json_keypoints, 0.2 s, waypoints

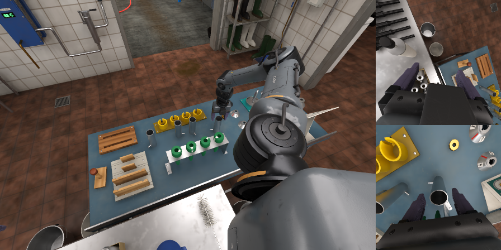R 60 -730 145, 0 0 -100, -98 -19 0, 66. L 667 -1 425, 40 -14 -90, -7 -99 12, 94. Base. Head -83 54. Camera 169 -73 935, 7 -59 -80, -99 -12 0
{"right": {"points": [60.4, -730.9, 264.9, 102.3, -722.3, 144.8, 17.8, -738.3, 145.1]}, "left": {"points": [619.4, 16.2, 533.7, 663.2, -57.3, 432.2, 671.7, 55.5, 418.1]}, "base": [0.0, 0.0, 0.000], "head": [-1.447, 0.935]}

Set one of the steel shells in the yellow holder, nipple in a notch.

{"right": {"points": [60.6, -731.6, 254.8, 102.5, -723.2, 134.7, 18.1, -739.3, 134.9]}, "left": {"points": [619.3, 16.1, 533.7, 663.1, -57.5, 432.1, 671.6, 55.3, 418.0]}, "base": [0.0, 0.1, 0.000]}
